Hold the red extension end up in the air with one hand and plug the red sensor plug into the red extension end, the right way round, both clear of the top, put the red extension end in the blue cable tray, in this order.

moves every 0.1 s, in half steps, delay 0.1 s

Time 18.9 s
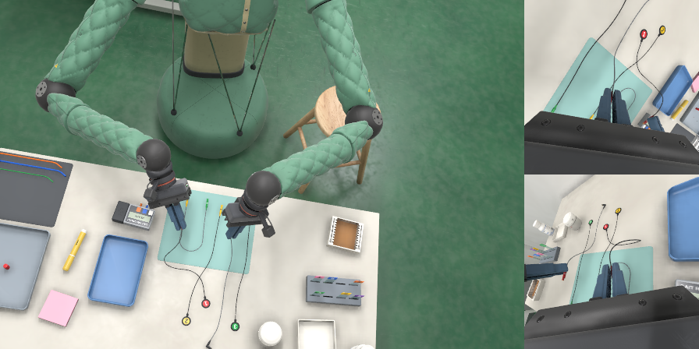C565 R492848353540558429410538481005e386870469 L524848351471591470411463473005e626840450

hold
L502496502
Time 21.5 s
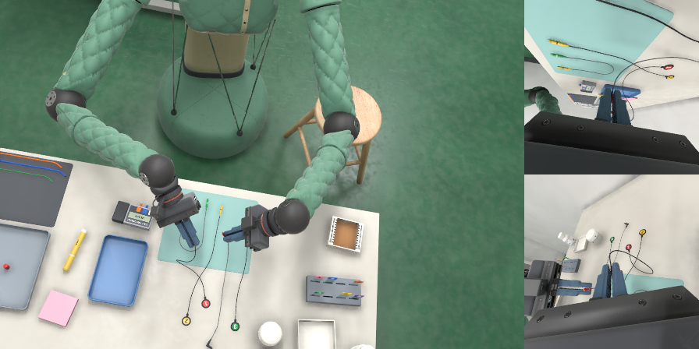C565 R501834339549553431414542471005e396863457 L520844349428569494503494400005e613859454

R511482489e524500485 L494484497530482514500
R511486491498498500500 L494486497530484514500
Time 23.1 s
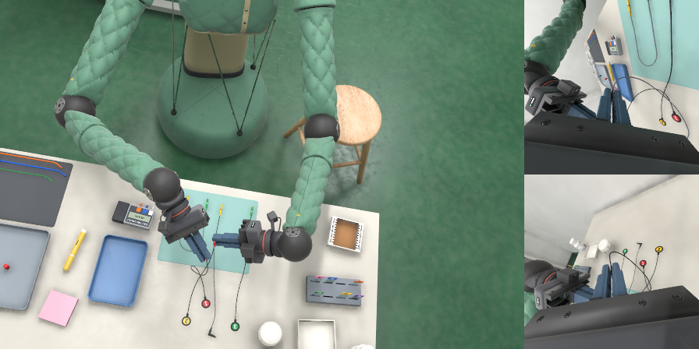C565 R509824327555550433417544465005e406856448 L512834344409538514527582450005e597858449

R516482484 L485482494515498504500
R514482484 L481482492506500501500
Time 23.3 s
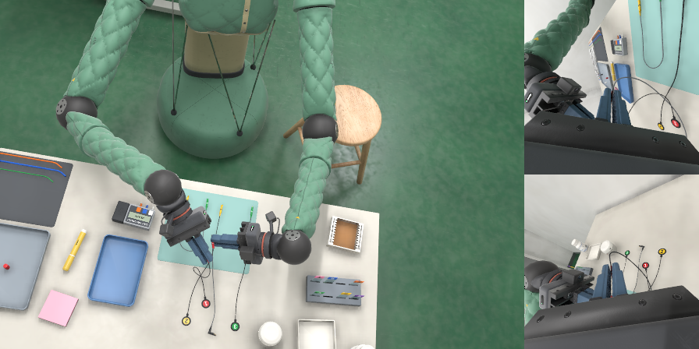C565 R510822325555550433418544465005e408855447 L510832343408536515526586456005e595857448

R509486489 L489488495e472482488
L498492500500498500500e481490492
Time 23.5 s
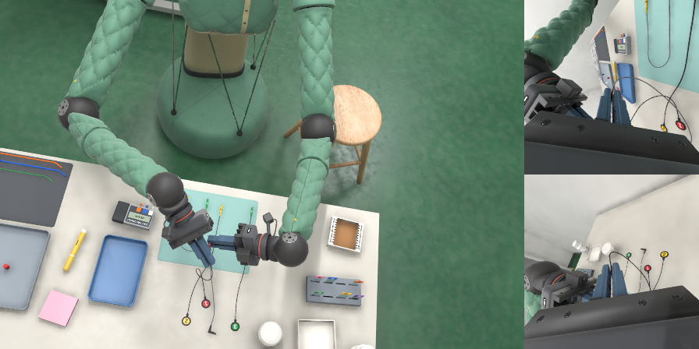C565 R511821324555550433417544465005e409854446 L509831342408536516526586457005e594856448

Re516508498
hold
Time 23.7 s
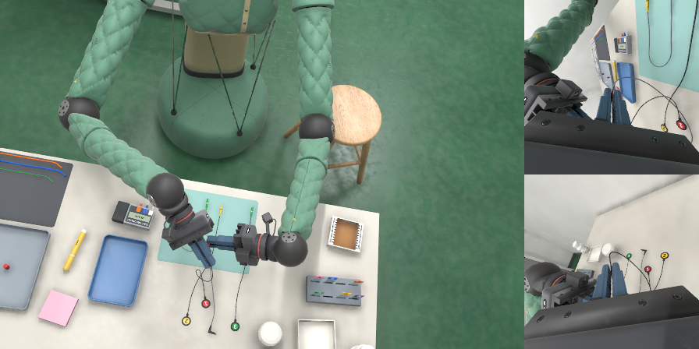C565 R511821324555550433417544465005e410854445 L509831342408536515526586457005e593856448

hold
hold
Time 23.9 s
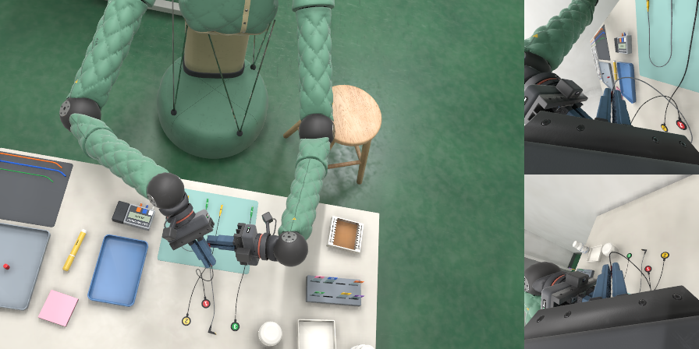C565 R511821324555550433417544465005e410854445 L509831342408535515526586457005e593856448

hold
hold
R503496504
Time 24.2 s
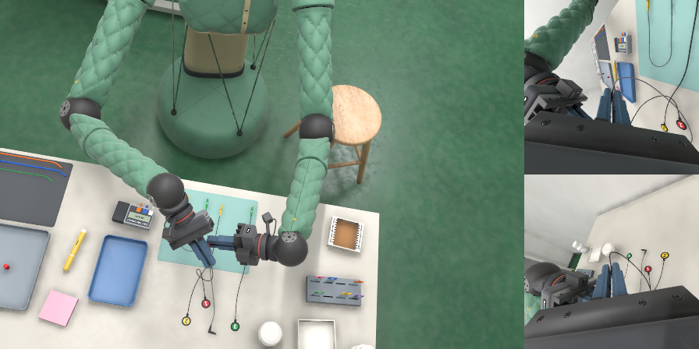C565 R511821324555550433417544465005e410854445 L509831342408536515526586457005e593856448

hold
R503498506498498500500
R501500508
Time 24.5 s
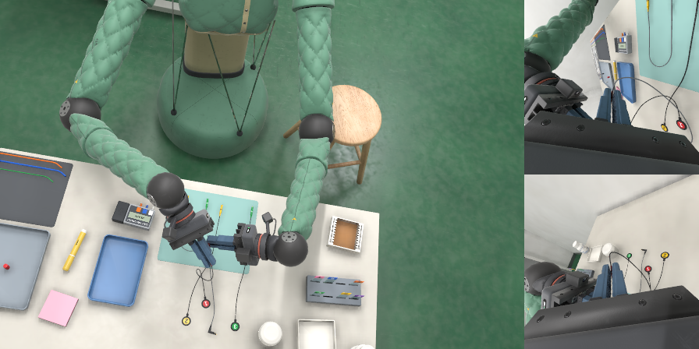C565 R511821324555550433418544465005e410854445 L509831342408536515526586457005e593856448

R501500510
R501500510
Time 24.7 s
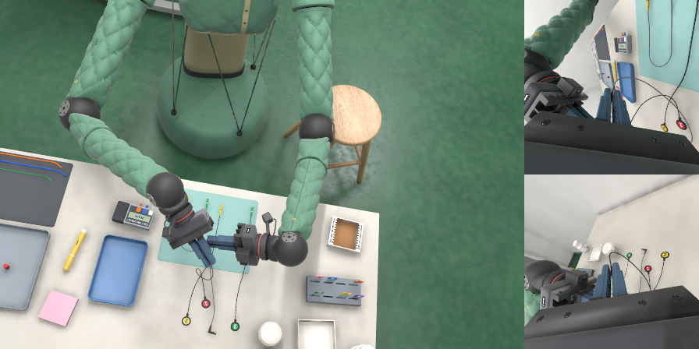C565 R511822325556549433418544464005e409855446 L509831342408536515526586457005e593856448

R504500512500498500500
R501502510
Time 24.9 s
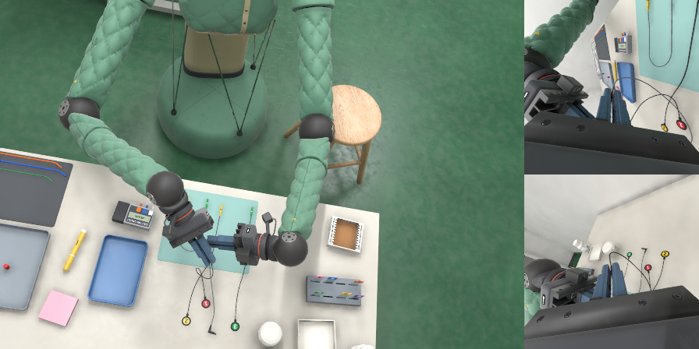C565 R511822326556549433418544463005e409856447 L509831342408536515526586457005e593856448

R501502510
R502502512
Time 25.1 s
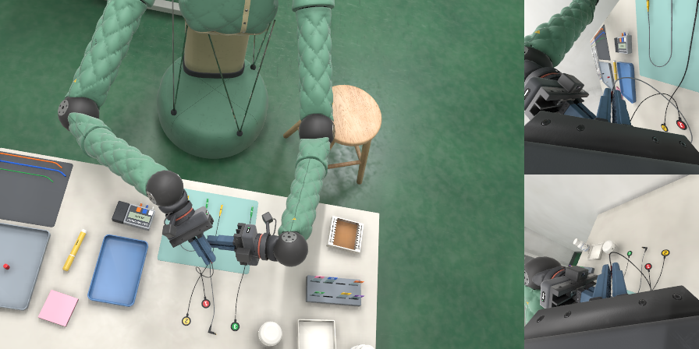C565 R511823326556549434418544463005e408856447 L509831342408536515526586457005e593856448

R502500512
R499500510
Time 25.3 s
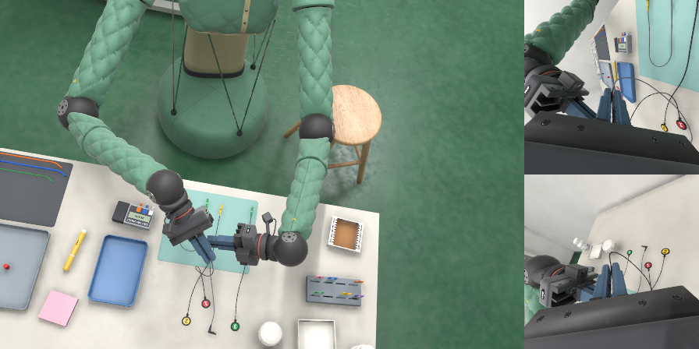C565 R511823327556549433418544463005e408857448 L509831342408536515526586457005e593856448

R499500510
R499502510
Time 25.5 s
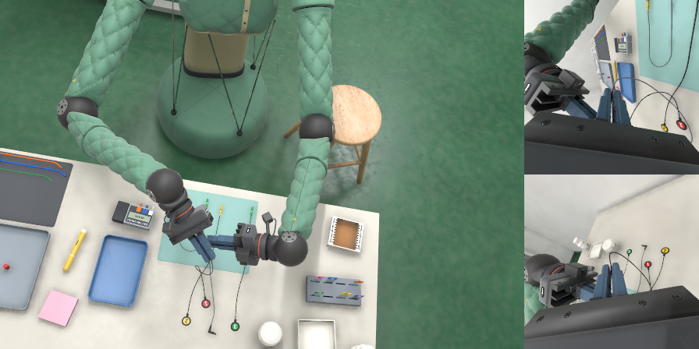C565 R511823328556549433418544463005e407857448 L509831342408536515526586457005e593856448

R501500508
R501500508
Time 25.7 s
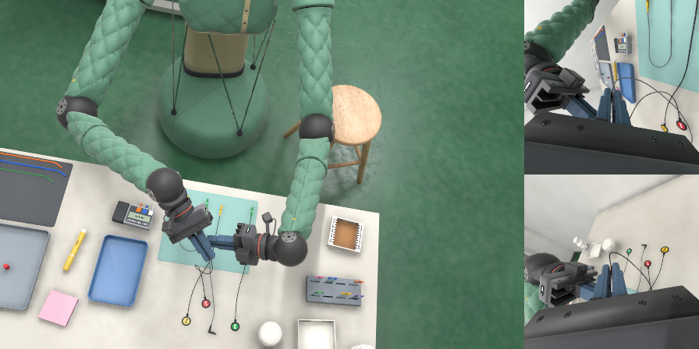C565 R511824329556549433418544463005e407857448 L509831342408536515526586457005e593856448

R501500508
R501500510
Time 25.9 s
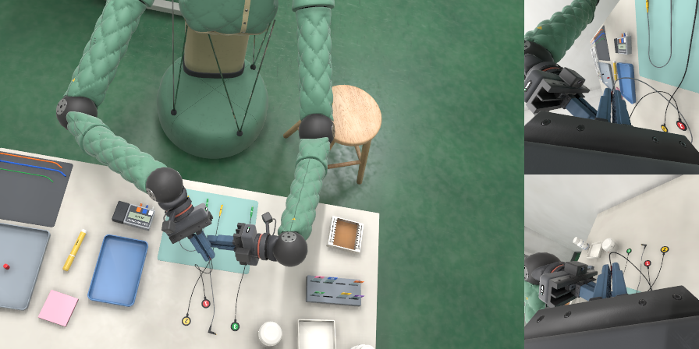C565 R511824329556549433418544463005e407857448 L509832342408536516526586457005e593856448

R501500510
R501500510
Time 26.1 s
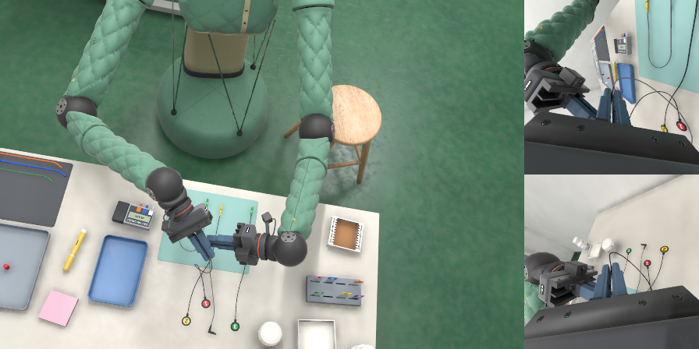C565 R510824329556548433418544463005e406858449 L509832342408536516526586457005e593856448

R504500512
R504500512
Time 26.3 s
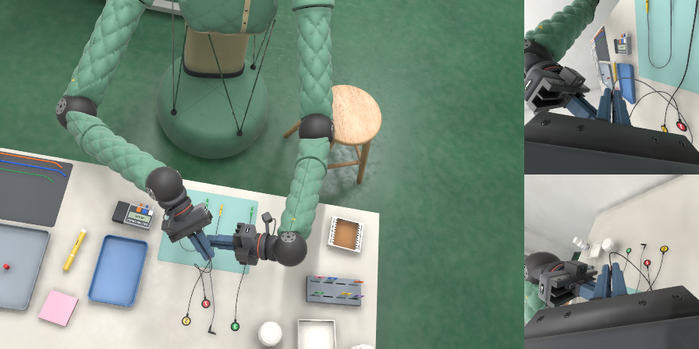C565 R510824329556548433418544463005e406858449 L509832342408536516526586457005e593856448

R502502512
R501500510
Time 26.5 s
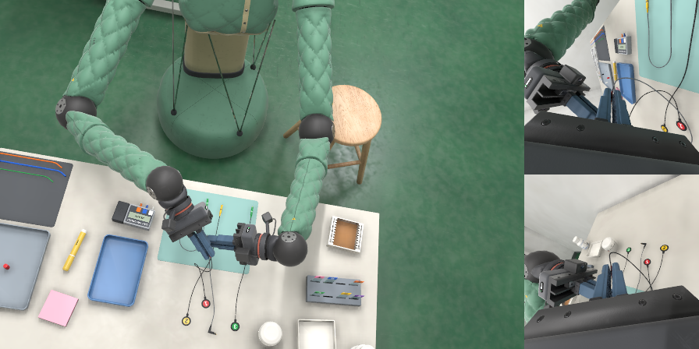C565 R510825330556548433418544463005e406858449 L509832342408536516526586457005e593856448

R501502510
R502502512 L504492497
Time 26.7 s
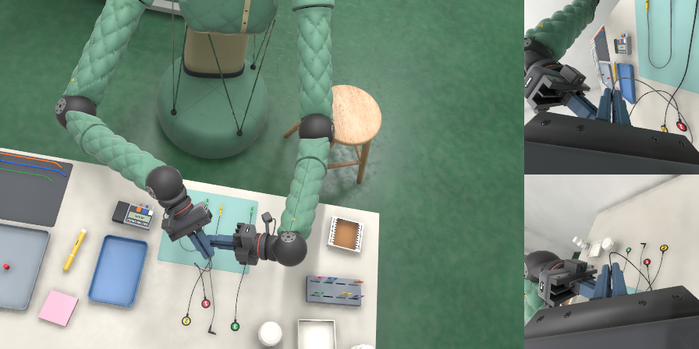C565 R510825330556548433418544463005e406858449 L508832342408536516526586457005e593856448

hold
R502496502 L503496504500500500500
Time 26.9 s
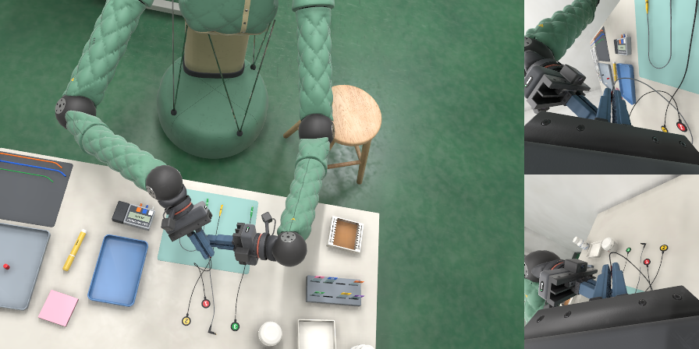C565 R510825330556548432418544463005e405859450 L508832342408536516526586457005e592856448

hold
R502496502500500500500
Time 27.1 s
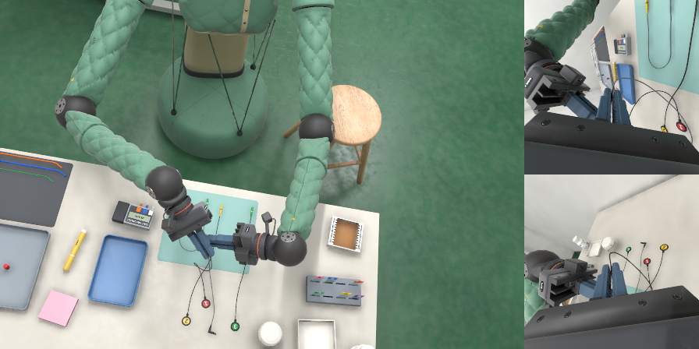C565 R510825330557549434418544463005e406858449 L508832343408536516526586457005e593856448

hold
hold
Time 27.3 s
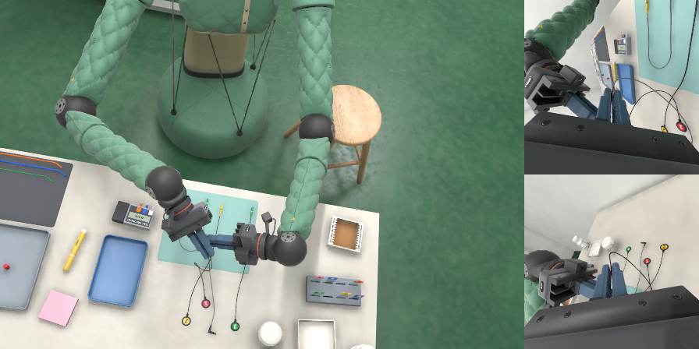C565 R510825330556549433418544463005e406858449 L508832343408536516526586457005e593856448

hold
R502496502500500502500
hold
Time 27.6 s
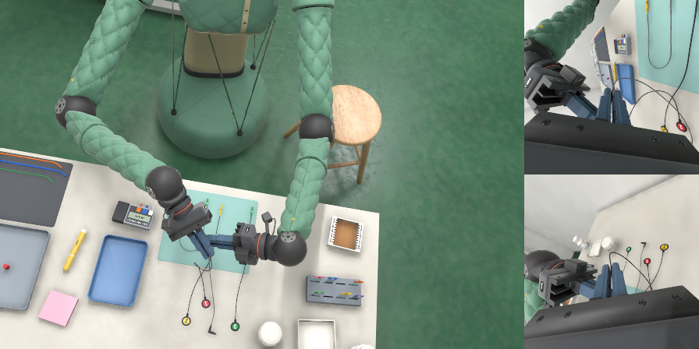C565 R510825330556549433418544463005e406858449 L508832343408536516526586457005e593856448

R504494501
hold
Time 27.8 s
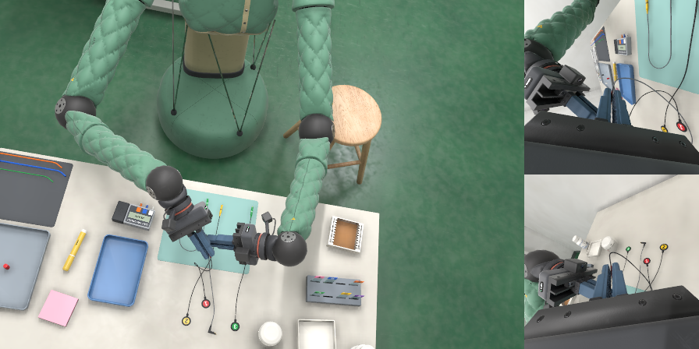C565 R510825330556549434418544463005e406858449 L509832343408536516526586457005e593856448

hold
R502496502
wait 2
R502496502500500500514
hold
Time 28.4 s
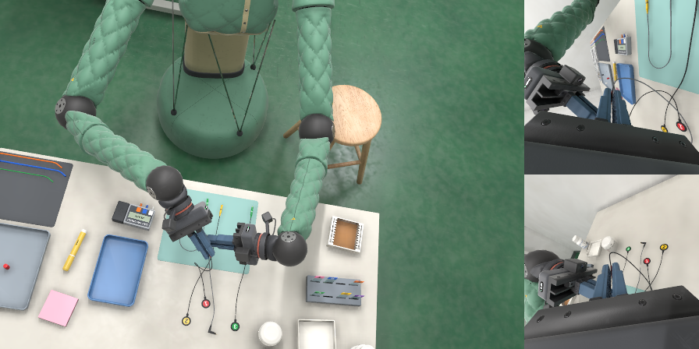C565 R510825330556549434418544463005e406858449 L509832342408536516526586457005e593856448

hold
hold
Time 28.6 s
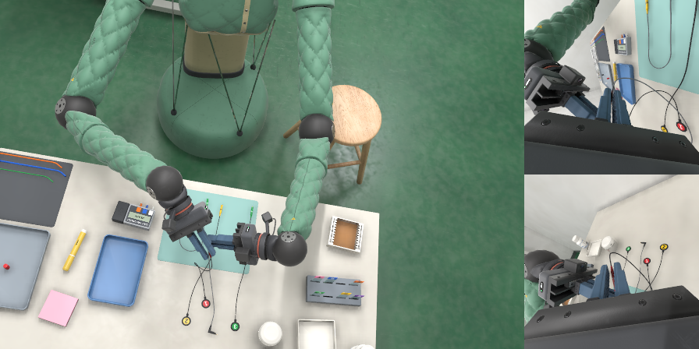C565 R510825330556549434418544463019e406858449 L508832343408536516526586457005e593856448

R484480502
R452454504
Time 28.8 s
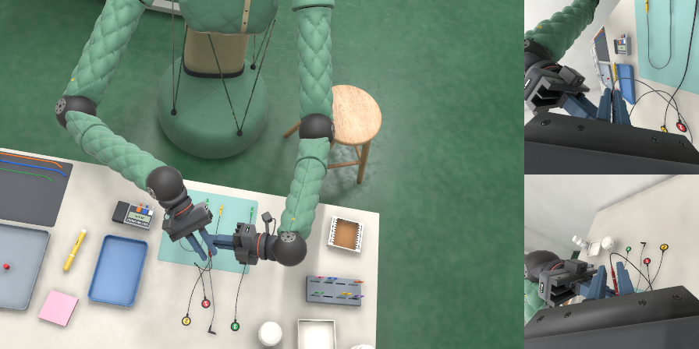C565 R510825330556549434418544463019e406858449 L508832343408536516526586457005e593856448

R422442506 L498496502496500501500
R411454510e454484516 L494496501490502499500
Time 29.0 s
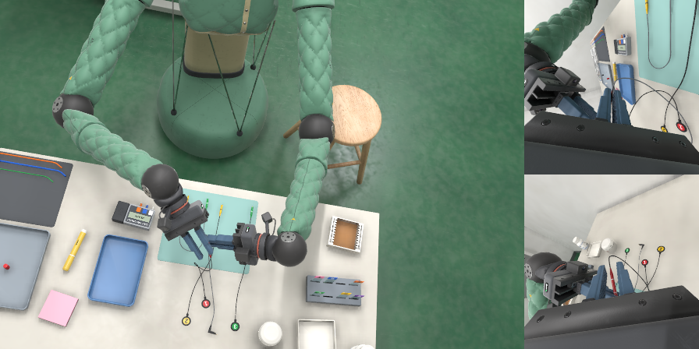C565 R504819330556549433418544463019e399853450 L508832343408536516526586457005e593856448

R417470511502502500500e462492517 L490498499479504497500
R441482510504504499500 L486498498471506494500
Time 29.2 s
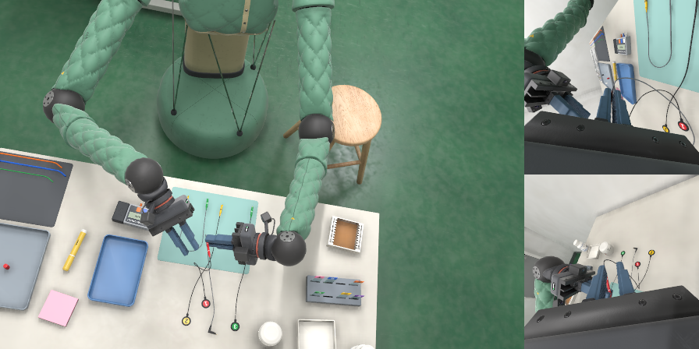C565 R494815331556549433418544463019e394852452 L507832342408537515526584452005e592856448

R459486507506506501500 L483498496465508493500
R469490506508506501500 L481498496465508493500
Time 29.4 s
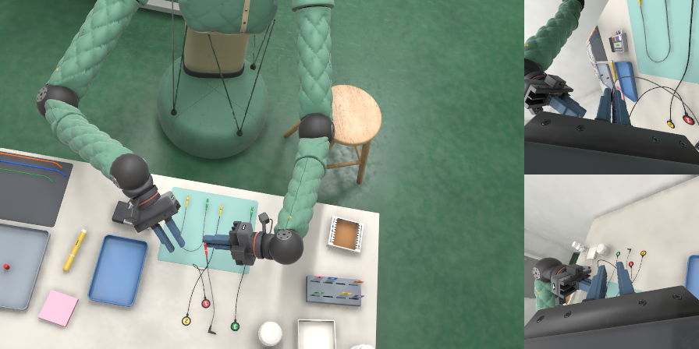C565 R488814332555550433417545466019e391851453 L505832342410541513527577442005e592854447

R469490506508506501500 L479500497465508493500
R467490506510508501500 L479500497464510491500
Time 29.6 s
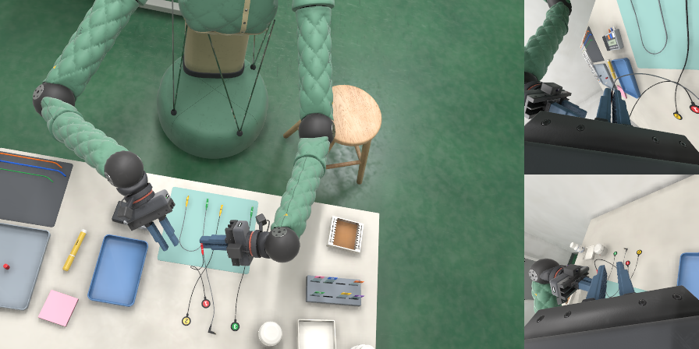C565 R484813332553553434416545469019e389850454 L503832341412546510527568432005e592853446

R469488506510508501503 L479498497464512491500
R471490506510508501500 L479498497464512491500
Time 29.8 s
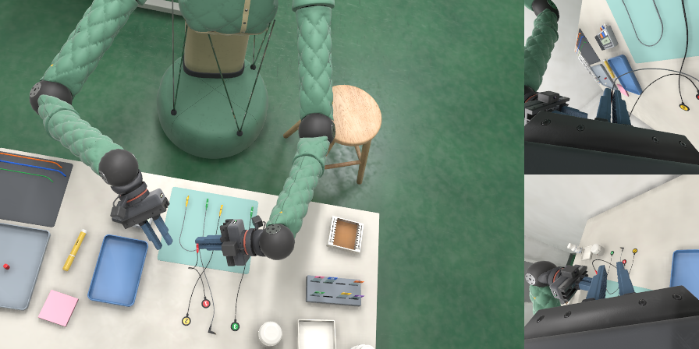C565 R480812332551555434416546473019e388848454 L501833340414550507526557422005e592852446

R471490508508510501504e500496498 L479498497466512490500
R469492508508510503500 L479500497466512488500
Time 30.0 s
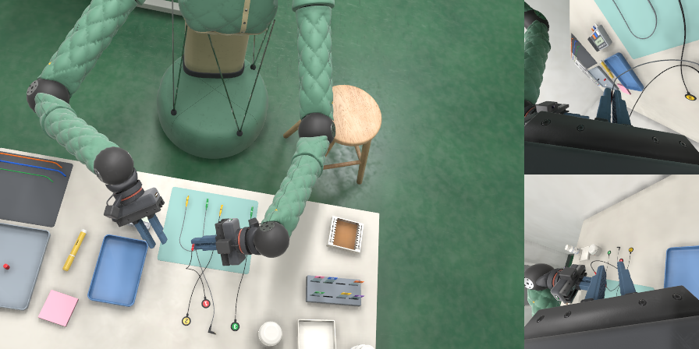C565 R478812333550557435415547476022e387847454 L499833340415553505525548416005e592851445

R469492506508508503500 L479500497466514488500e477482491
R469492506508508501500 L479500497466514488500
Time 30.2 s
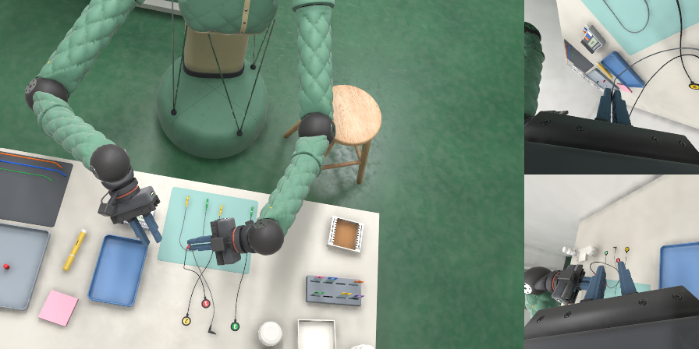C565 R473811333546560435413547482023e385846455 L496833339419558502522533408005e590849444

R469492506510510501500 L479500497468514488500
R469492506510510501503 L481500496468516488500
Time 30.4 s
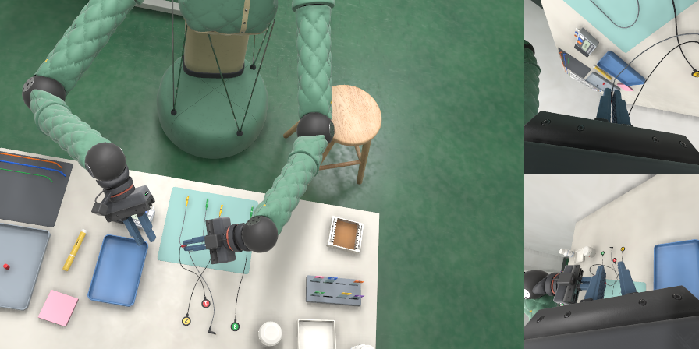C565 R470811334544562435413547486023e384844455 L493834338421562499518521404005e590848444

R471492508508508501504 L481500496470516488500
R471492508508508501500 L479502497470516486500
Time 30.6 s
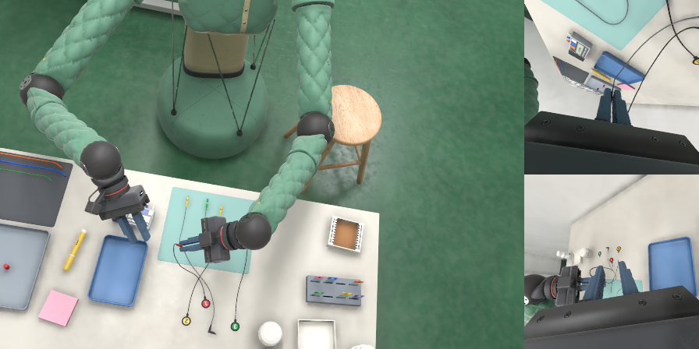C565 R466810334542565436412548491027e382843456 L491834338424565496513509401005e589846443

R469490508508510503500 L479502497470518486500
R469490506508510503500 L479502497470518486500
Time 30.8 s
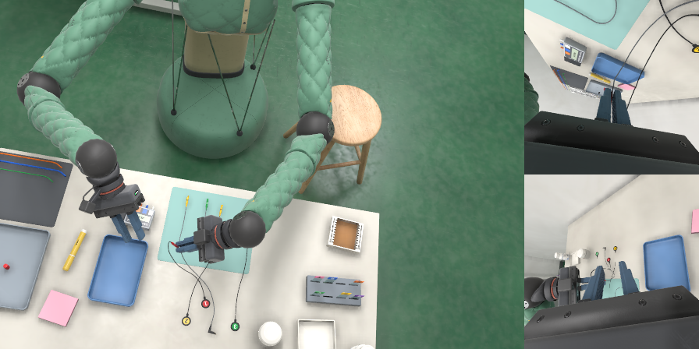C565 R463810335539567437412547496027e381841456 L488835337427569493507497400005e588844442

R469492506508510501503e502498498 L481502496472518486500
R469494506508510501500 L479502497472518484500
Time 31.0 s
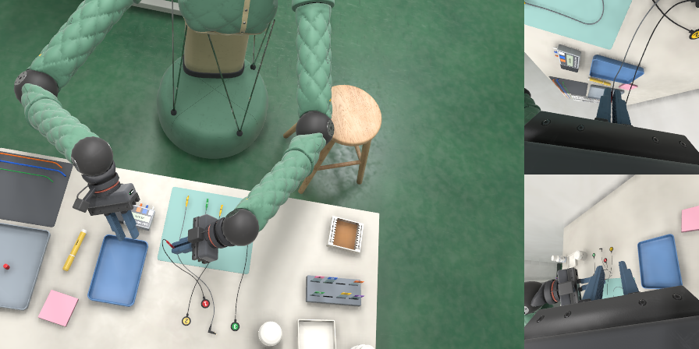C565 R459809335536569438412547500030e380840456 L486836336431572491499486401005e587842441

R471494506508510501500 L479502497472520484500
R469492506506510501500 L479504497472520484500
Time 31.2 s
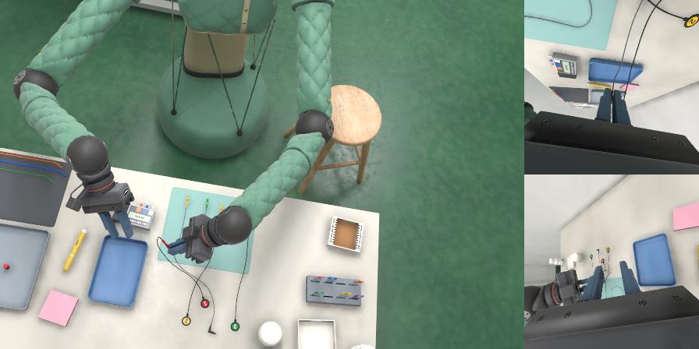C565 R455809336534571438412546505030e379839457 L484836336435575488491476403005e586839440

R469492508506510503500 L481504496474520483500
R469492508508510503500 L482504498476520483500e467482492
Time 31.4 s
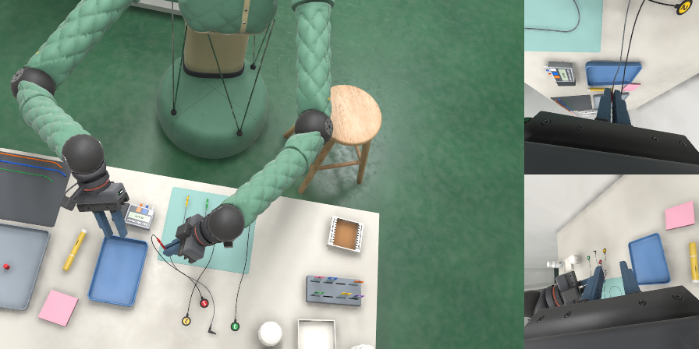C565 R452809336531573439412546510030e377838457 L481837335438577485482467407005e585837440

R471492508508510501503 L482504498476522483500
R469494506506510501500 L479508497475522481500
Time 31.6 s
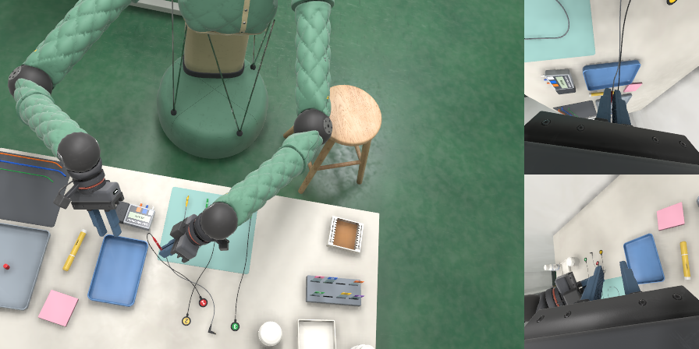C565 R448808337528575440412545514030e376837458 L479838334442580483472461412005e583836439

R469494506506510501500 L481506496475522481500
R469492508508510501500 L481504496477522481500
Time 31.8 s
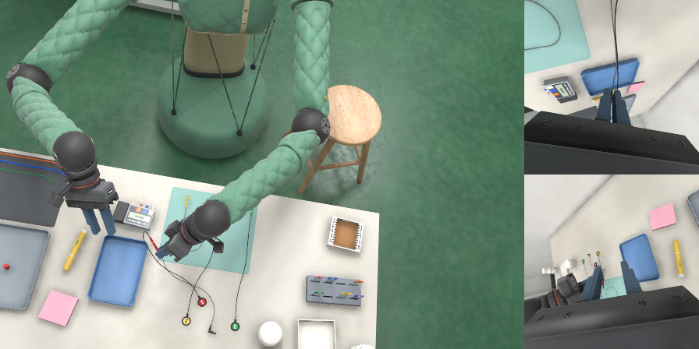C565 R445808337526576441412544519033e375836458 L477839334446582480462456419005e582834438

R471492508508510503500e503496496 L483504496477522481500
R471492506506510503500e505498495 L482506498479524481500
